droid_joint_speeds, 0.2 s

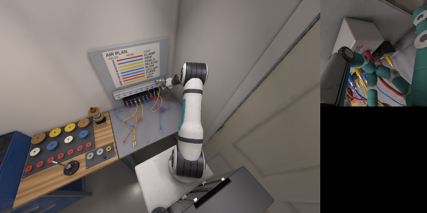R joints 33 47 86 74 40 103, 747 -260 202, 70 28 -65, -71 35 -61, 3, tips 0 -7 130, 93 -30 143, 8 7 132, -8 7 132, -93 -30 143. Torso joints 798. Base. Camera 13 150 880, 57 -29 -77, -45 -89 0

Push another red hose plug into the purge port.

[0.00, 0.00, 0.00, 0.00, 0.00, 0.00, 1.00, 0.000, 0.001, 0.011, 0.097, -0.030, -0.069, 0.001, 0.000, 0.008, 0.001, -0.003, 0.013, -0.096, -0.035, -0.068, 0.000, -0.002, 0.000, 0.00]
